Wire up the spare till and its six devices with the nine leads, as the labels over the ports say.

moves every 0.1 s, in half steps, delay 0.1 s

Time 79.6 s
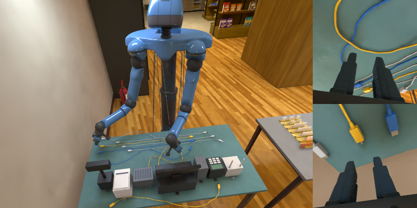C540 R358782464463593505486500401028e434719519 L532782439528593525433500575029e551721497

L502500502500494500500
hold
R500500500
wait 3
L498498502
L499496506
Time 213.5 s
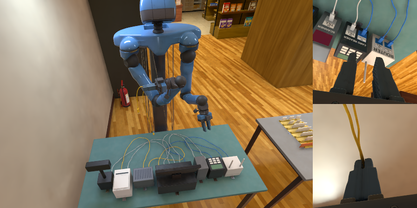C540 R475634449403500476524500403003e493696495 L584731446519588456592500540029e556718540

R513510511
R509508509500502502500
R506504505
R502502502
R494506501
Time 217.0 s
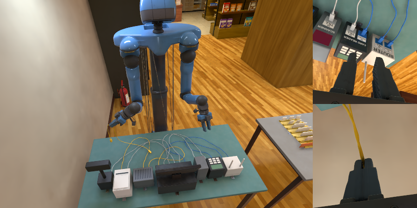C540 R410706442421561493505495400003e450716511 L584731446519588456592500540029e556718540

R458538494492518481500
R460538494492518479500
R462538496490518479500
R460536496490520479500
R460536494490522477500
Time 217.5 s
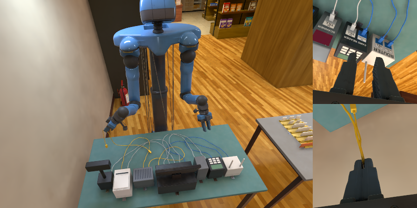C540 R398717440434575500486488402003e445715508 L584731446519588456592500540029e556718540

R460538494489522475500
R460538494489522475500
R462538494490522477500
R462536494491524475500
R462536496491526473500
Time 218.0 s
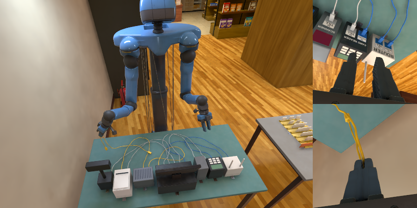C540 R387728438454588505462485409003e437712503 L584731446519588456592500540029e556718540

R464534494493526475500
R470530497496520477500
R476526499500514482500
R478524500500512484500
R478526500500510484500
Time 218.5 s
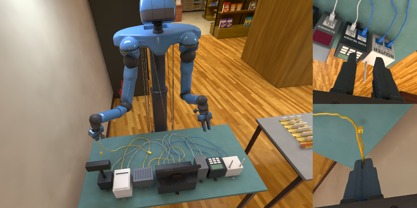C540 R378737437476597508441493420003e428709498 L584731446519588456592500540029e556718540

R469542505498502482500
R462560514496492481500
R468558521495480487500
R480548522496470496500
R487538523498468500500
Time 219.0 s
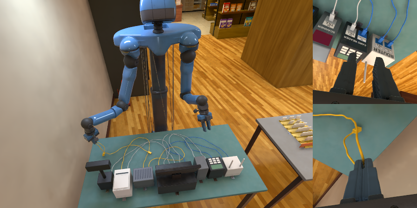C540 R370750440492599507443501418003e422707499 L584731446519588456592500540029e556718540

R491534523500468500500
R493534523500466500500
R493536523500466500500
R489536523500468500500
R490536521500468500500
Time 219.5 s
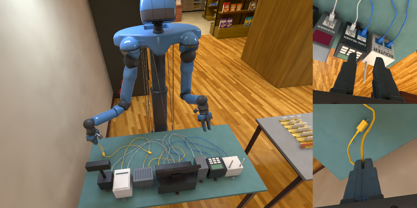C540 R367759445491600503469500405003e424710505 L584731446519588456592500540029e556718540

R492534521500468500500
R491534523500468500500
R493534523500468500500
R493532523500468502500
R491530523500468502500
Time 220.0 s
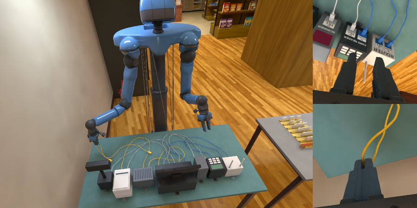C540 R365769451491600500500500400003e425712510 L584731446519588456592500540029e556718540

R491532523500468500500
R491532523500468500500
R491530523500468500500
R491530523500468500500
R493530523500468500500
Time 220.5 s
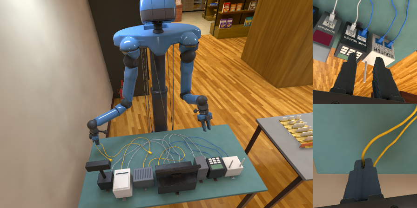C540 R362779458491600497533500406003e427714514 L584731446519588456592500540029e556718540

R493530523500468500500
R491528523500468500500
R492528521500468500500
R494528521500470500500
R494526519500472500500
